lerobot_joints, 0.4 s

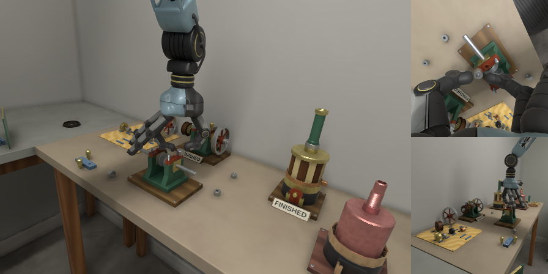R joints 37 31 23 119 -22 34 -126, 592 -180 979, 0 -1 -100, -60 80 -1, 23, tips 0 -24 158, 30 125 157, 0 22 160, -30 125 157. Torso joints 568. Base. Camera 68 -464 1253, 87 35 -36, 40 -91 9
{"j1.pos": 37.5, "j2.pos": 30.9, "j3.pos": 23.0, "j4.pos": 119.0, "j5.pos": -21.7, "j6.pos": 33.8, "j7.pos": -126.4, "grip.pos": 15, "thumb_x.pos": 0.0, "thumb_y.pos": -24.1, "thumb_z.pos": 158.2, "index_x.pos": 30.3, "index_y.pos": 125.1, "index_z.pos": 156.5, "middle_x.pos": 0.0, "middle_y.pos": 21.7, "middle_z.pos": 160.1, "ring_x.pos": -30.3, "ring_y.pos": 124.6, "ring_z.pos": 156.6, "t1.pos": 568.2, "forward.pos": 0.0, "left.pos": 0.0, "turn_left.pos": 0.0}

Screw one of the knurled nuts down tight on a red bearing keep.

{"j1.pos": 45.7, "j2.pos": 33.3, "j3.pos": 32.9, "j4.pos": 119.1, "j5.pos": -30.8, "j6.pos": 35.8, "j7.pos": -157.1, "grip.pos": 8, "thumb_x.pos": 0.0, "thumb_y.pos": -20.7, "thumb_z.pos": 158.2, "index_x.pos": 30.3, "index_y.pos": 125.8, "index_z.pos": 156.5, "middle_x.pos": 0.0, "middle_y.pos": 15.4, "middle_z.pos": 160.1, "ring_x.pos": -30.3, "ring_y.pos": 124.0, "ring_z.pos": 157.1, "t1.pos": 568.2, "forward.pos": 0.1, "left.pos": 0.0, "turn_left.pos": 0.0}
